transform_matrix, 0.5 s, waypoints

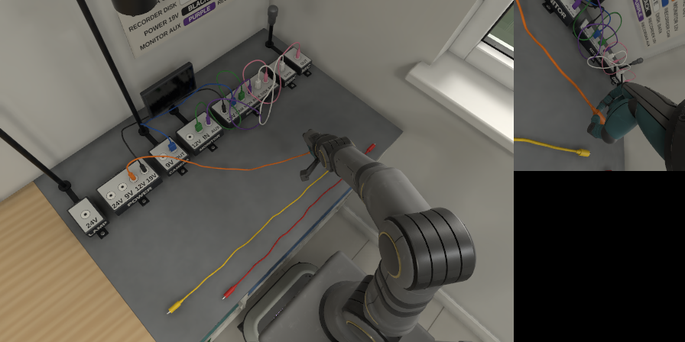R 398 -241 885, -10 -24 -97, 92 -38 0, 2, tips 15 27 90, 15 48 92, 6 37 54. Base. Camera 213 205 1655, 29 -34 -90, -70 -72 5
matrix: 0.370 0.924 -0.098 0.398 0.893 -0.382 -0.237 -0.241 -0.256 0.000 -0.967 0.885; gripper: 0.002; thumb: 0.015 0.027 0.090; index: 0.015 0.048 0.092; middle: 0.006 0.037 0.054
base: 0.000 0.000 0.000

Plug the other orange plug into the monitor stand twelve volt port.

matrix: 0.405 0.912 -0.060 0.415 0.892 -0.409 -0.193 -0.227 -0.201 0.025 -0.979 0.910; gripper: 0.000; thumb: 0.018 0.051 0.075; index: 0.020 0.027 0.075; middle: 0.006 0.037 0.055
